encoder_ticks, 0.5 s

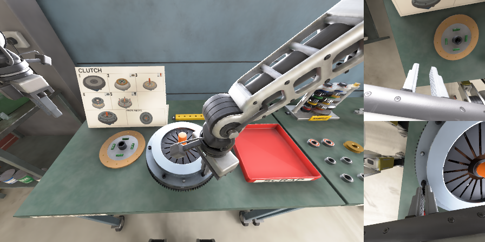R joints 129 15 -130 133 -74 46 -20, 274 -71 139, 0 0 -100, 89 46 -1, 5. L joints 78 72 -62 95 -92 108 1, 419 420 232, 0 0 -100, -34 -94 0, 24. Torso joints 464. Base. Head 0 45. Camera 121 0 490, 71 0 -71, 0 -100 0
3521,2216,567,3558,1209,2576,1816,5,2939,2872,1347,3127,1002,3272,2062,24,464,0,0,2048,2049,2560

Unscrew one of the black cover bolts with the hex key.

3459,2251,624,3545,1170,2651,1147,0,2939,2872,1346,3127,1002,3272,2062,24,465,0,0,2048,2049,2560
